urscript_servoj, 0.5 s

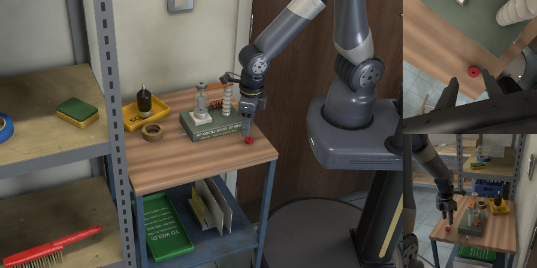R joints -18 25 111 0 43 33, 382 104 62, 0 0 -100, -26 -97 0, 46. Torso joints 514. Base. Camera 536 1279 954, -1 -79 -62, -100 0 2
servoj([-0.3075, 0.4433, 1.9459, 0.0059, 0.7488, 0.5678])
rq_move(148)
set_torso([0.514])
set_base([0.000, 0.000, 0.0000])

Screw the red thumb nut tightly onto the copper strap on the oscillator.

servoj([-0.3033, 0.4690, 1.9882, 0.0057, 0.6823, 0.4336])
